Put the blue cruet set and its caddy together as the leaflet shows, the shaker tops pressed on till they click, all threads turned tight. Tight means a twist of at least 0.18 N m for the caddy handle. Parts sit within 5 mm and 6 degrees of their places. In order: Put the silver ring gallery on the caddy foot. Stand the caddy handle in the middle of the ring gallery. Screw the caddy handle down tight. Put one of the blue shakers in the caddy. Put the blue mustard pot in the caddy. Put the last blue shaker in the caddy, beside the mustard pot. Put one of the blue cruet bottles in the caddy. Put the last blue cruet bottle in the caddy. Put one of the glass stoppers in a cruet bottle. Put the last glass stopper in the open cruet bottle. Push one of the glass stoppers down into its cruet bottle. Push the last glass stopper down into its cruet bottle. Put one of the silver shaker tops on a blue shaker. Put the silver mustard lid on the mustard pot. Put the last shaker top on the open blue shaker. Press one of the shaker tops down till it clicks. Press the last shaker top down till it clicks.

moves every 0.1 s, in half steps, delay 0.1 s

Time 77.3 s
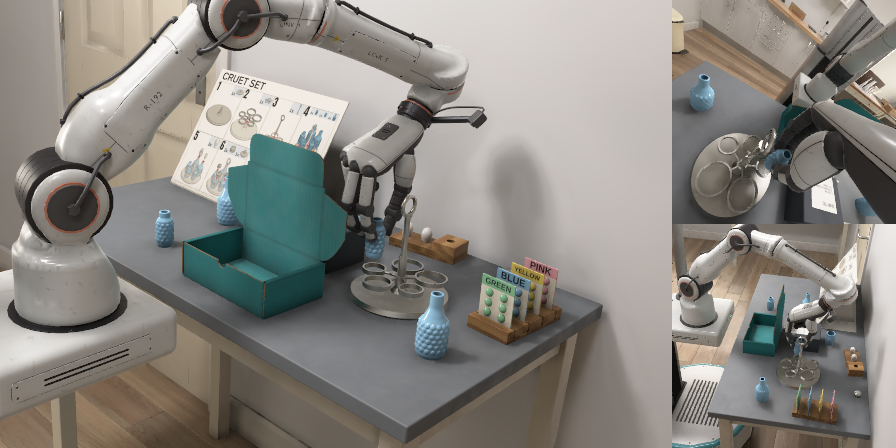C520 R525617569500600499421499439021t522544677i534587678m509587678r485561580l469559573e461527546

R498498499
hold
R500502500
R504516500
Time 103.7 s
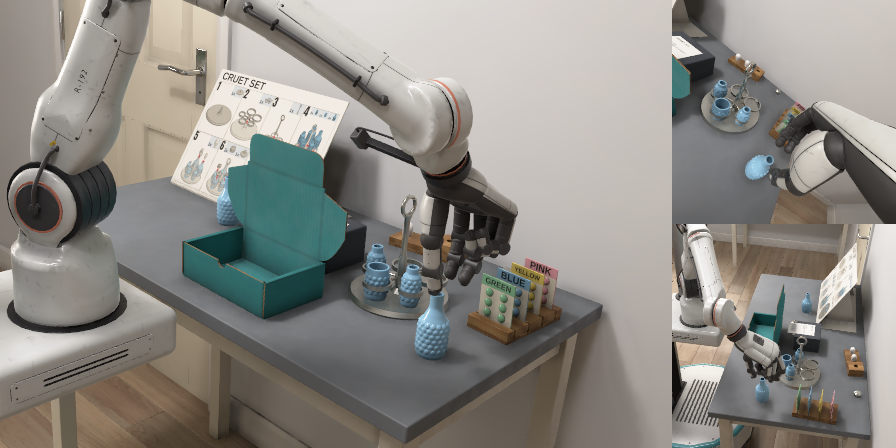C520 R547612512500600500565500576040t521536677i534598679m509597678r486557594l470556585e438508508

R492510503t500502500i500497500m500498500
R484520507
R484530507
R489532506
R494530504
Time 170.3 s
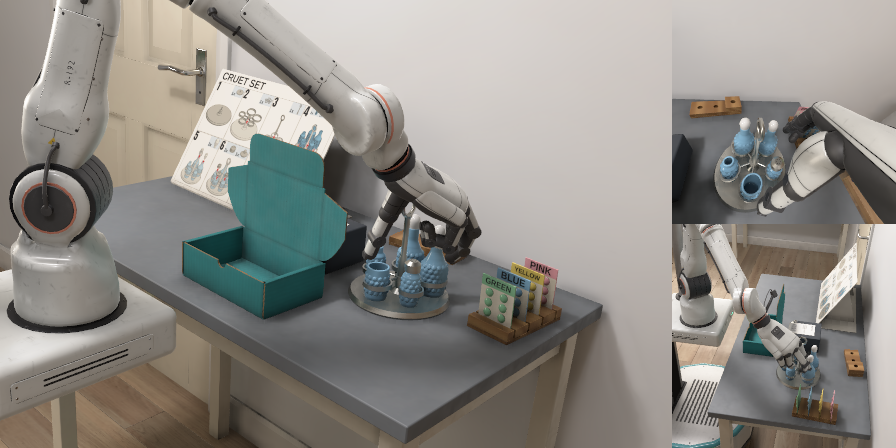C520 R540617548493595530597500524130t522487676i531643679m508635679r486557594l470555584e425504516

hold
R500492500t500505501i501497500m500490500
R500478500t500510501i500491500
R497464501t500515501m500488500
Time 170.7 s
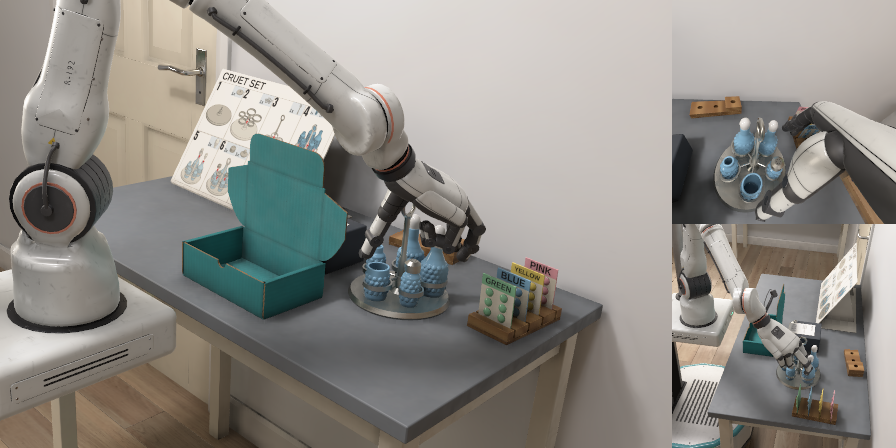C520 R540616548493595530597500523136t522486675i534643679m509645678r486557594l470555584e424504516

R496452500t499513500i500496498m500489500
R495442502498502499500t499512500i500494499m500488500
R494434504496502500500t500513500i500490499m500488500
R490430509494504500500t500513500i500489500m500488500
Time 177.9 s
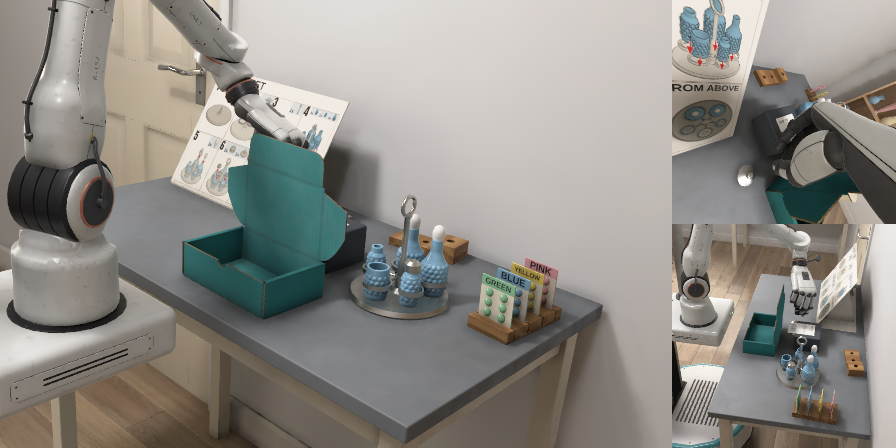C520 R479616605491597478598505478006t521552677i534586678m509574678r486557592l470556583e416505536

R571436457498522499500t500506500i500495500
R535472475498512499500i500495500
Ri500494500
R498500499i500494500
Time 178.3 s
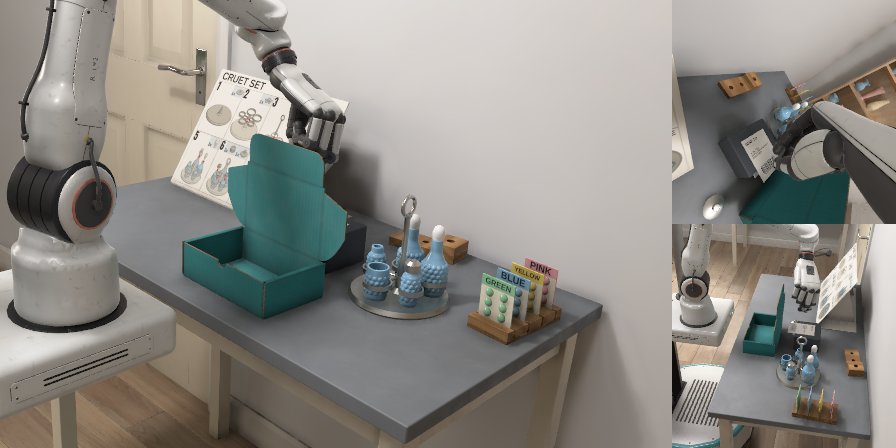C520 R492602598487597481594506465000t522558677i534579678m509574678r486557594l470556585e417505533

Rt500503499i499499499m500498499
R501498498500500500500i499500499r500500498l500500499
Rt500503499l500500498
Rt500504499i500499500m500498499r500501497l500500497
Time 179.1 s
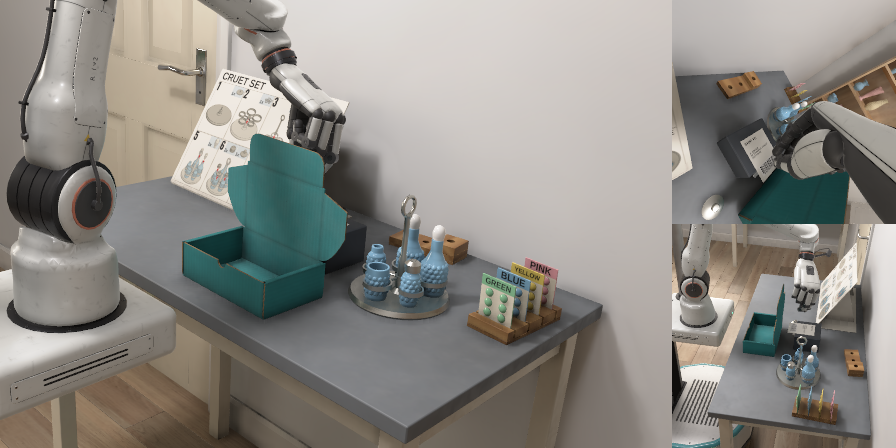C520 R492602598487597480594505465000t522560677i533576678m509574678r486558590l470556581e417505533

R473512515500494500500t500481500i500516500m500518500
R458528524501490498500r500500503l500500502
R445542532501484498500i500505500
R436554533503480499500
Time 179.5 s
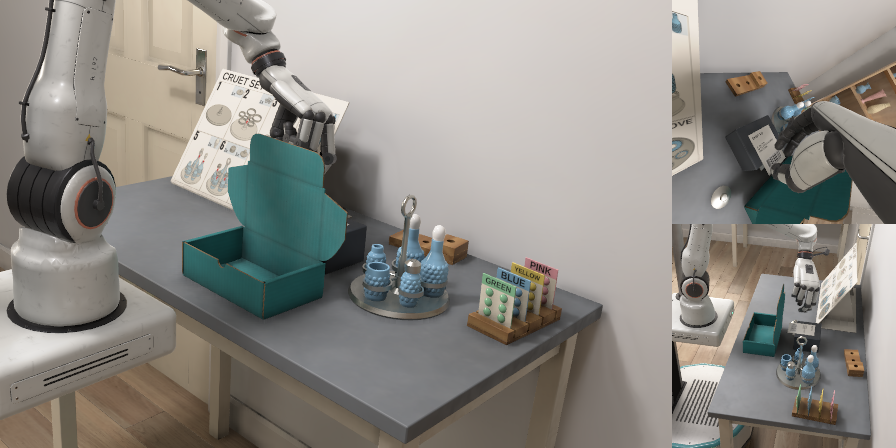C520 R486605602489597479595504470028t522542677i534592678m509592678r486557593l470556584e416505533

R433564528503478499500
R441566520500482500500
R453562516502488501500
R470550512
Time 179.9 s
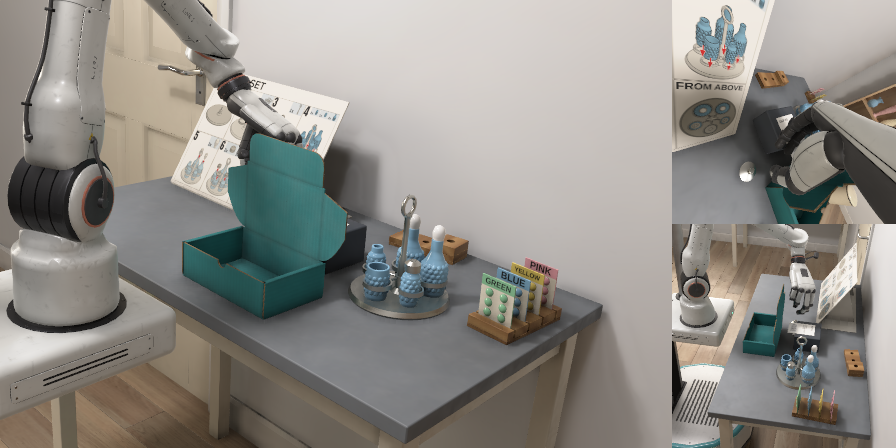C520 R474617607493597478598503483032t522540677i534593678m509593678r486557594l470556584e414505536

R485538505
R496524499501500503500
R499510497
hold
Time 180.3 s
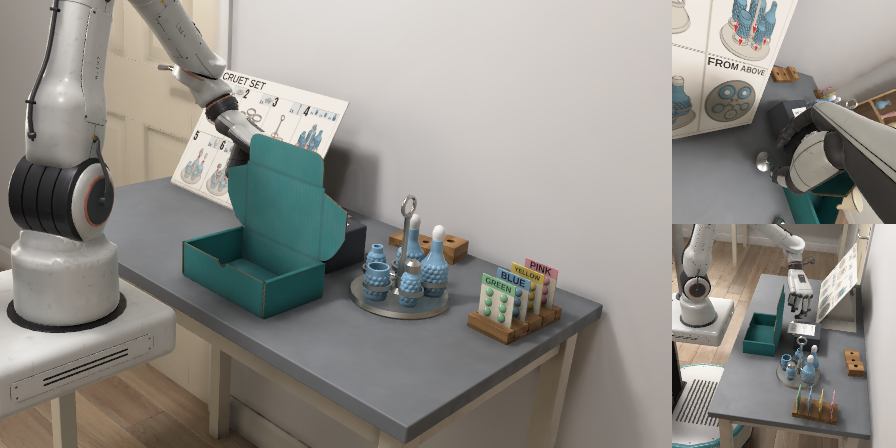C520 R468627610494597478599503487032t522540677i534593678m509593678r486557594l470556584e414506540

hold
hold
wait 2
R503498497
hold
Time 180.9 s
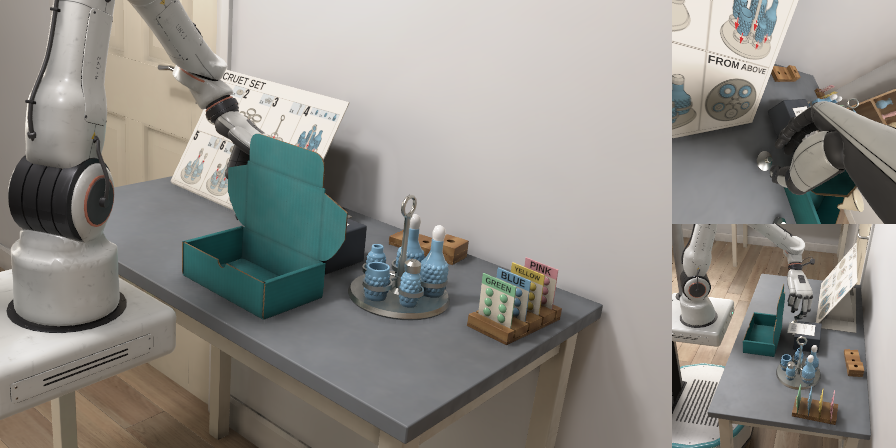C520 R468628610493597478599504487032t522540677i534593678m509593678r486557594l470556584e414506540

hold
hold
R500512500
R500524500
R498532499
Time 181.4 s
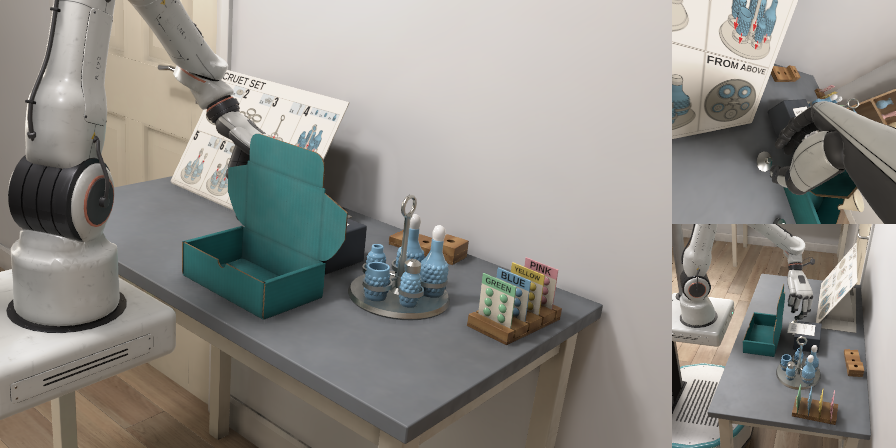C520 R469629610493597478599504487032t522540677i534593678m509593678r486557594l470556584e415506540

R498532499
R500528500
R501520498
R501508498
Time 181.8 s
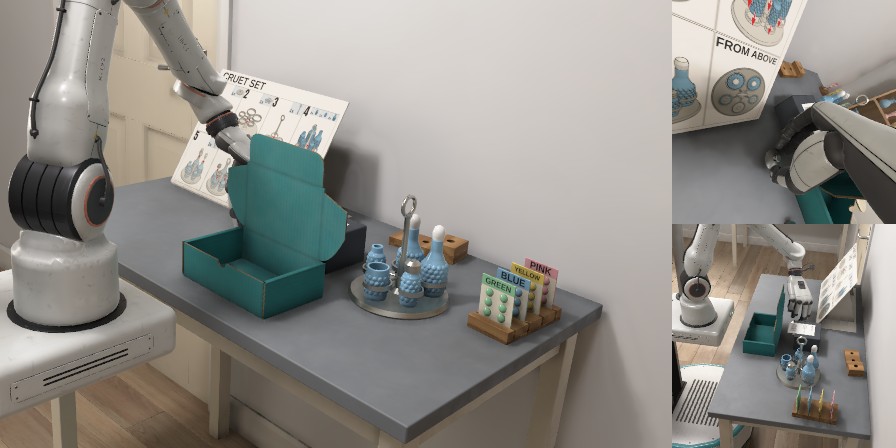C520 R468636610493597478599504487032t522540677i534593678m509593678r486557594l470556584e416508545

hold
hold
Rt500503500i500497500m500497500
Rt500505500i500494500m500495500
Rm500495500
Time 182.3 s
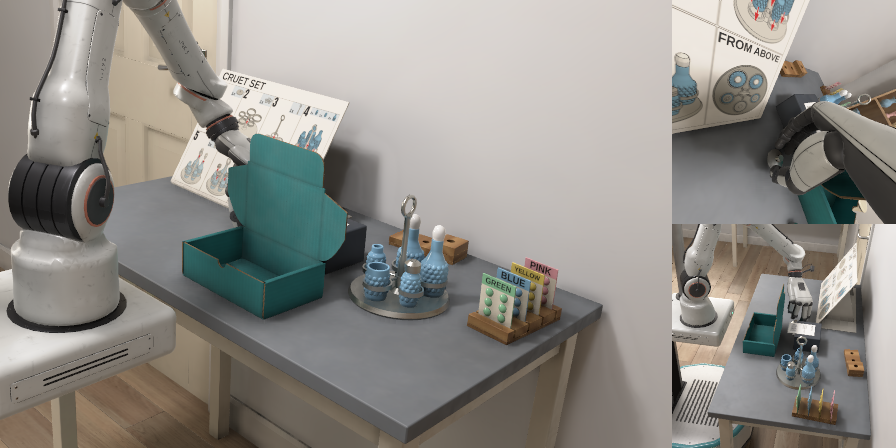C520 R469637610493597478599504487030t522541677i534593678m509593678r486557594l470556584e416508545

Rt499504500i500494500m500495500
Rt499504500i500494500m500495500
Rt500504500i500494500m500495500
Rt500504500i500494500m500495500
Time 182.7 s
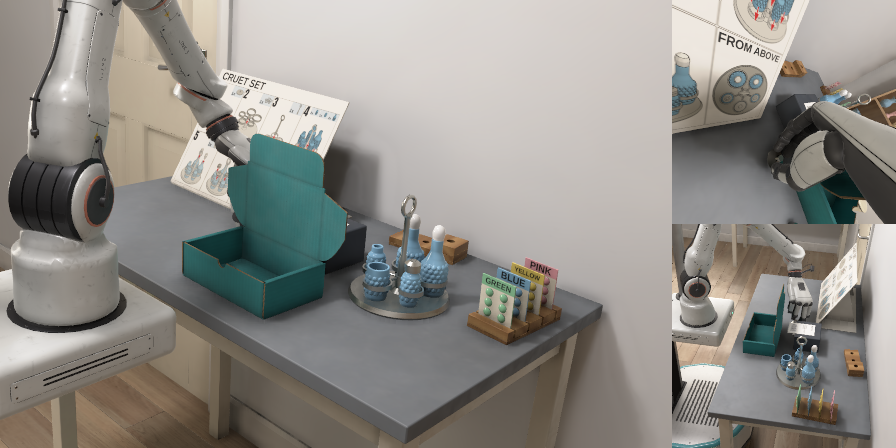C520 R468637610493597478599504487017t521547677i534585678m509586678r486557594l470556584e416508545

Rt500504500i500494500m500495500
Rt500504500i500494500m500495500
Rt500504500i499494500m500495500
Rt500499500m500498500
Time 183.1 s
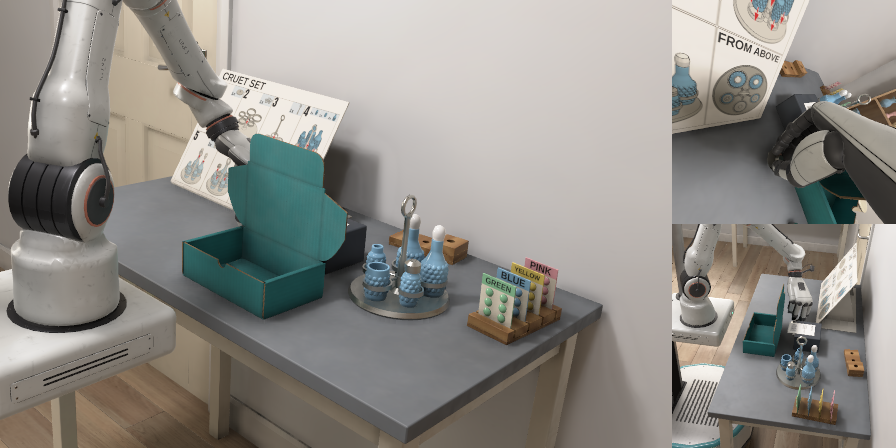C520 R469637610493597478599504487006t521551677i534578679m509579678r486557594l470556584e416508545

Rt500504499i499497499m500498499r500500499
Rt501506498r500500496l501500497
Rt501505499i500499499
Rr500500496l501500496
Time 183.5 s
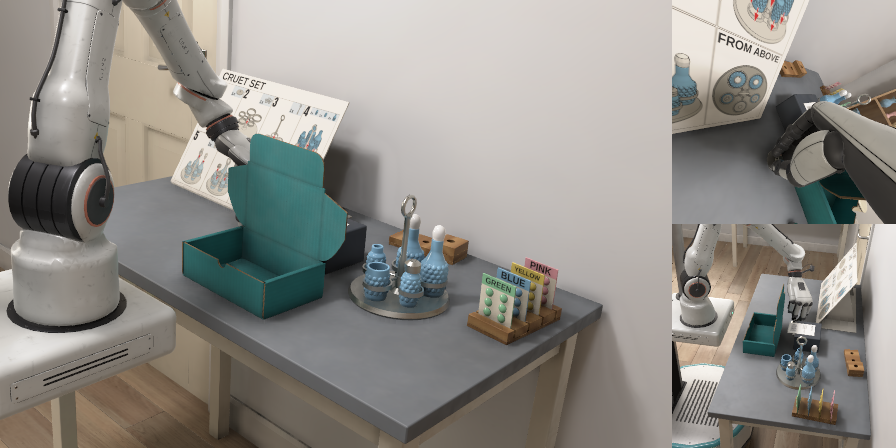C520 R469637610493597478599504487004t521551677i534575679m509578678r486557593l470556583e416508545

Rt500504499r500501496l500501497
hold
hold
R501482498
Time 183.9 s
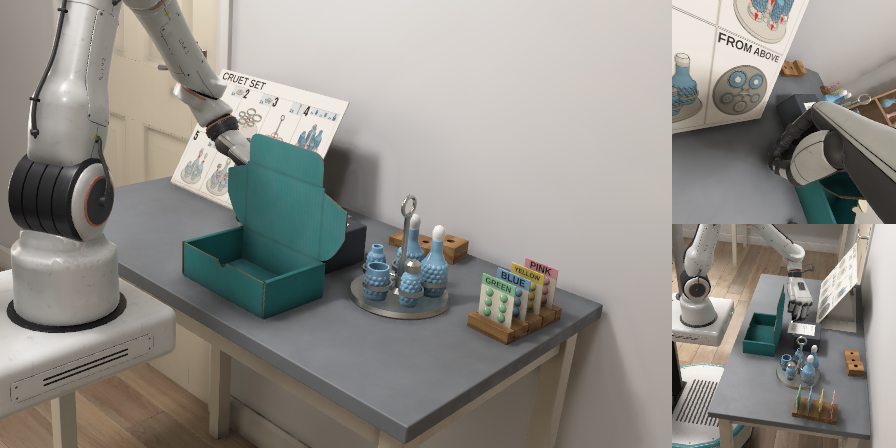C520 R468637610493597478599504487004t521551677i534575678m509578678r486558587l470557579e416508545

R503464497500502500500
R517442494500506500500
R534426490500510500500
R556410483500516500500
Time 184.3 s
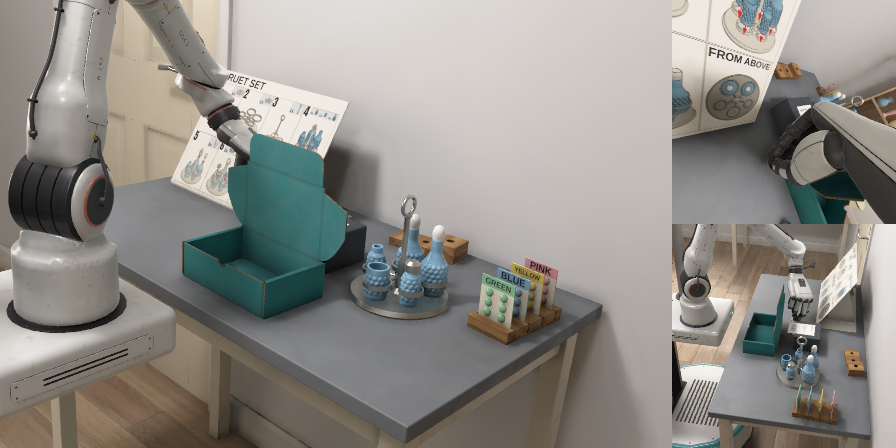C520 R470630609493597479599504485004t521552677i534575678m509578678r486558587l470557579e415507542

R570402476500522500500m500498498r499501498l500500499
R578402464500526500500
R583408453498530499500
R582418433498534499500l501500499
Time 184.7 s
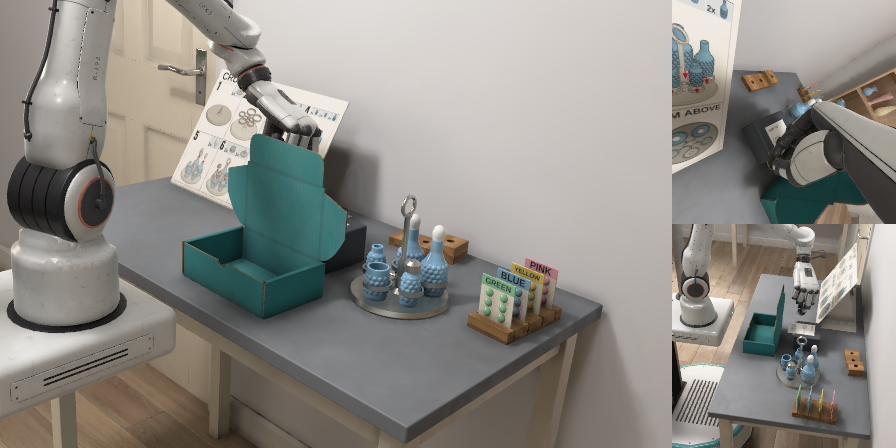C520 R482612606490598480596504472004t521552677i534575678m509578678r486559586l469557578e417505536

R580430417498536499500t500505498m499497499
R577446401498540499500
R576464392498544499500
R575492390496550499500t500502500i499498499m500499500r500500499
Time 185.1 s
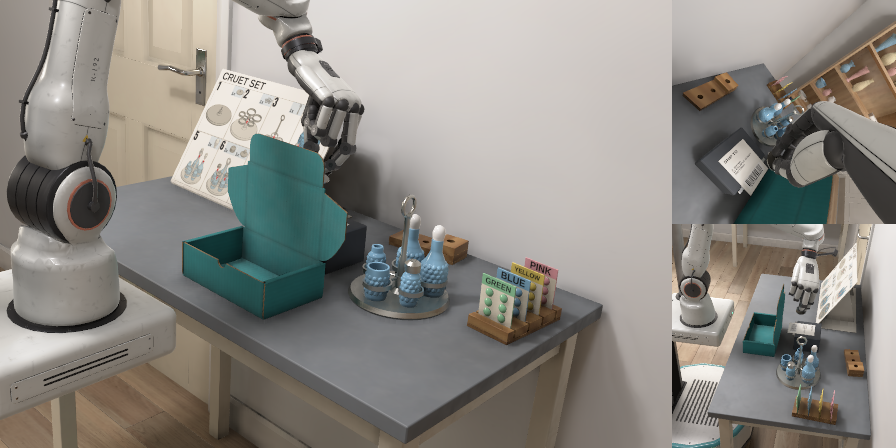C520 R501594588484598485583505445000t521555675i534575678m508577677r486559585l470557577e420505532

R573518389496554499500
R562546397496552499500t500500501i500499500m501498501r500498509l501498508
R552562405496550499500t500501501
R536566424496542499500t500502501m500498501l500499506
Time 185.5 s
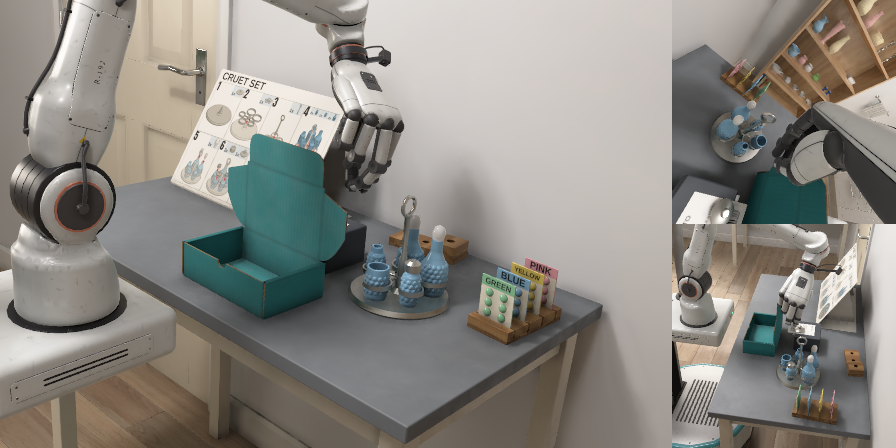C520 R516597566479597492556505417000t521556676i533573678m509575677r486558587l470556579e428507533

R524558443498530499500t500503500
R512544464498518499500t500502499i500498499m500498499r500501499l500501499
R504522484t500503499m500497499r500501496l501501497
Rr500500496l501501496
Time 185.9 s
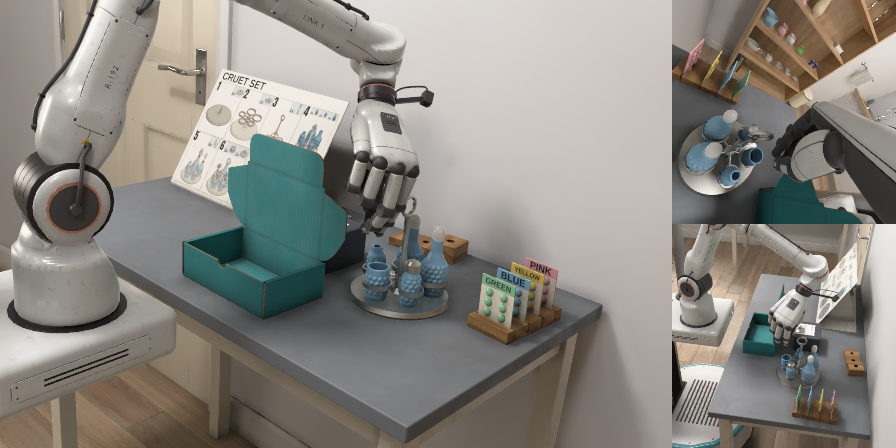C520 R522609553477597497535505406000t521558676i534573678m509574678r486557594l469555585e437509534

Rr500500496l501501496
R497494501500500500500t500502499i499499500m500500499
R495478507t500496500i500506501m500506500r500501500l501500500
R493460519t500487501i502514501m500515501r500500503l500500502
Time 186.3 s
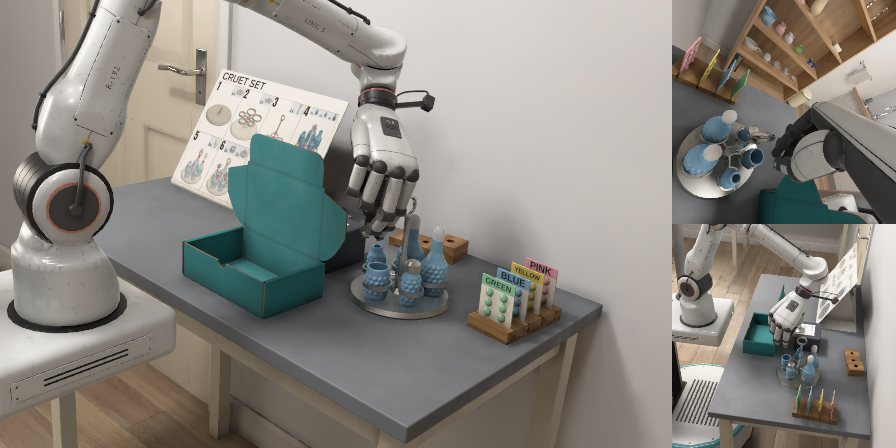C520 R522610553477597496534504406000t521558676i534573678m509573678r486557589l470557580e437510534

R485442539499498497500t500483500i500521501m500519500l500498504
R477438564498494495500t500487500i500514500m500514500r500500503
R471450592495490490500t500493500r500500503l500500502
R465476607494488487500l500500501
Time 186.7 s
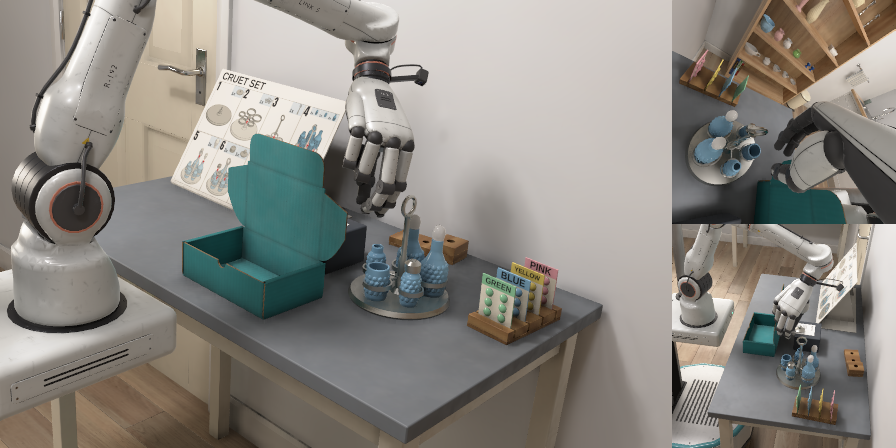C520 R520600559479598495535503407024t521544676i534590679m509590678r486557592l470555583e434509535

R457512599497484490500
R447538580501482492500
R436550559503480493500l501500500
R431548544505480493500
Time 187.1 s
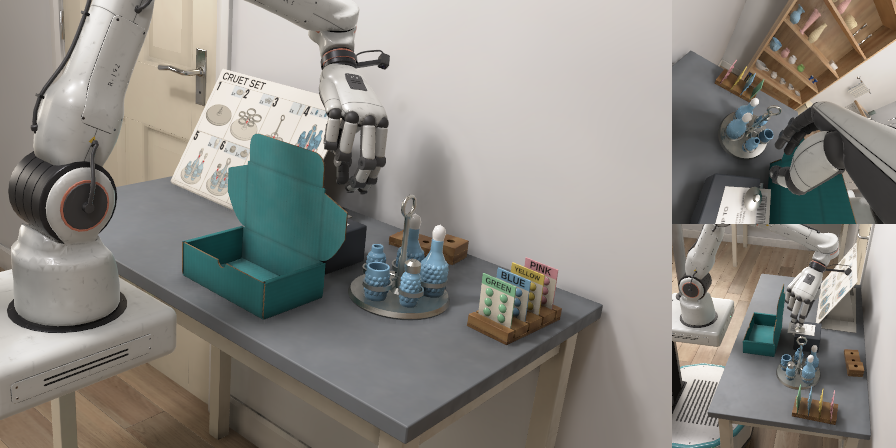C520 R511599582489599490547496412032t521540677i534593678m509593678r486557594l469555585e430510542

R443540531505484493500
R462530520502492494500
R482524508501496498500
R495522502
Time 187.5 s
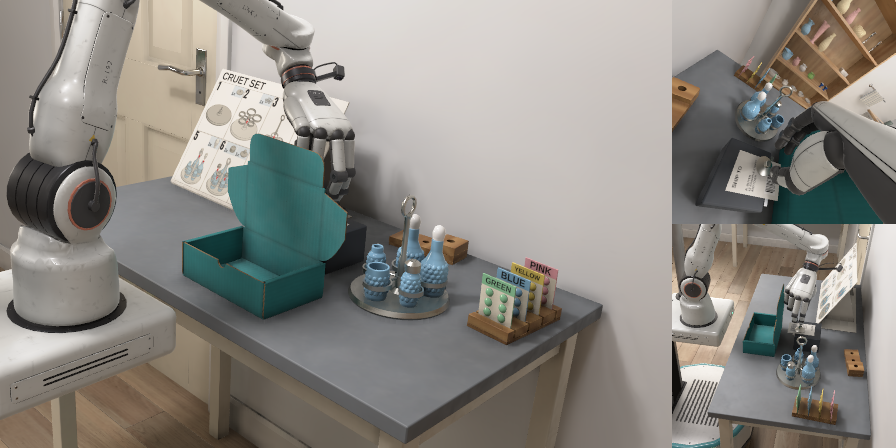C520 R500608590496599490556494417032t521540677i534593678m509593678r486557594l470555585e425508541

hold
R499502497
R499498497
hold
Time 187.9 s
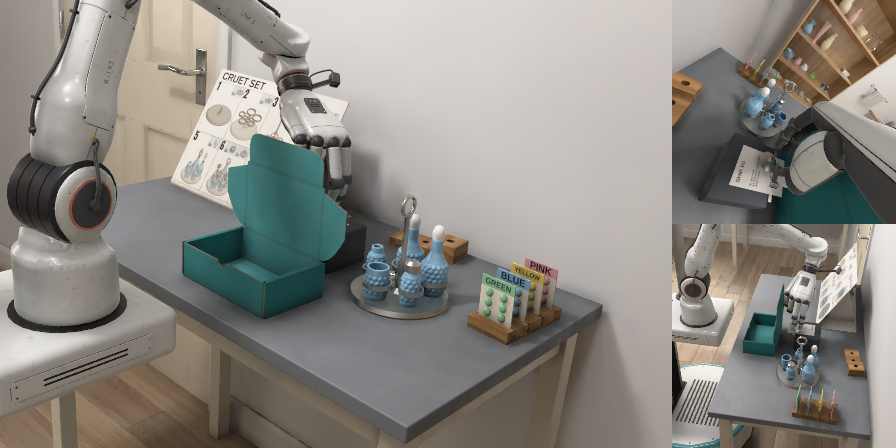C520 R499611590496599490557494418032t521540677i534593678m509593678r486557594l470555585e425508542

R501502498
R504510500
R507518498
R505524498
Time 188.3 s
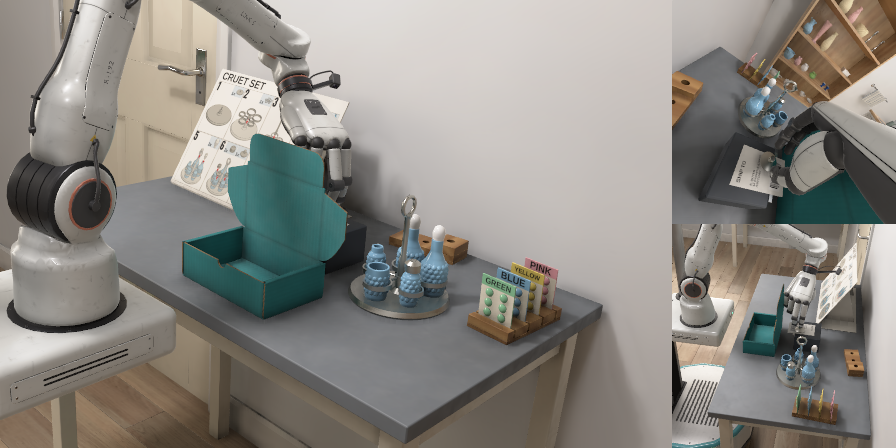C520 R499613590496599490557494418032t521540677i534593678m509593678r486557594l470555585e425509543

R503524499
R501520498
R499514497
R499506497
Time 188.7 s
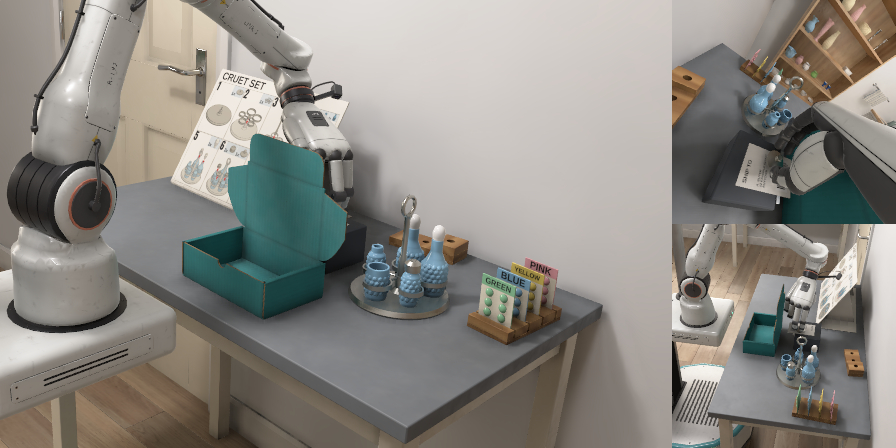C520 R500618591496599490557494418032t521540677i534593678m509593678r486557594l470555585e427510545

hold
hold
Rt500505500i500495500m500496500
Rt500506500i500494500m500495500
Ri500494500m500495500
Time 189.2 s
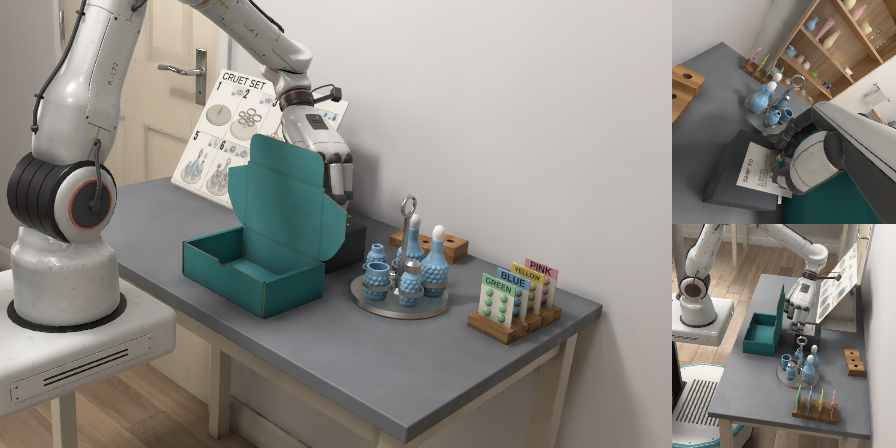C520 R500619591496599490557494418032t521540677i534593678m509593678r486557594l470555585e427510545

Rt500505500i500494500m500495500
Rt500505500i500494500m500495500
Rt500505500i499494500m500495500
Rt500505500i499494500m500495500
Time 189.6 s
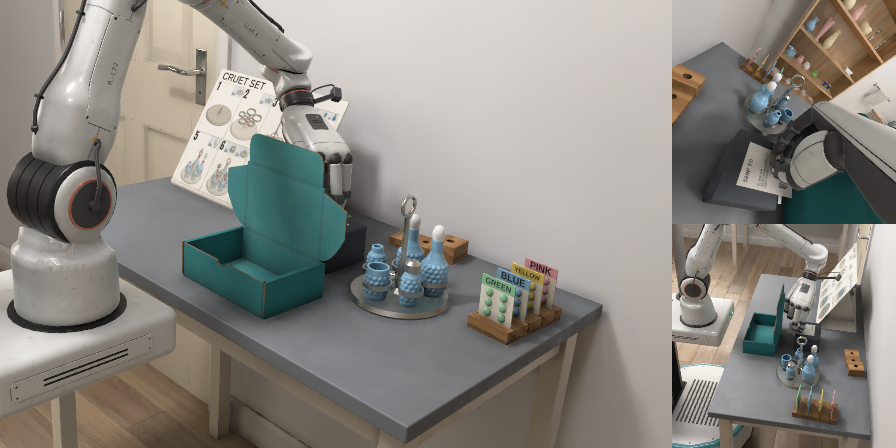C520 R500619591496599490557494418015t521548677i534583678m509585678r486557594l470555585e427510545

Rt500505500i500494500m500495500
Rt500502500i500493500m500495500
Rt500500499i500497499m500495500
Rt500503499i499496498m500499499
